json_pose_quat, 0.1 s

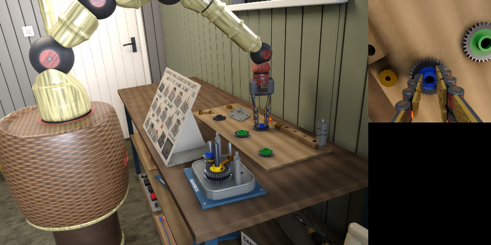R 736 186 41, 0 0 -100, -100 9 0, 22. Base. Camera 428 -911 494, -1 93 -36, 99 -3 -10
{"arm": {"position": [0.736, 0.186, 0.041], "rotation": [0.002, -0.673, 0.740, -0.001], "gripper": 0.022}, "base": [0.000, 0.000, 0.000]}

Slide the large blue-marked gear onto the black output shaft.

{"arm": {"position": [0.735, 0.185, 0.046], "gripper": 0.012}}
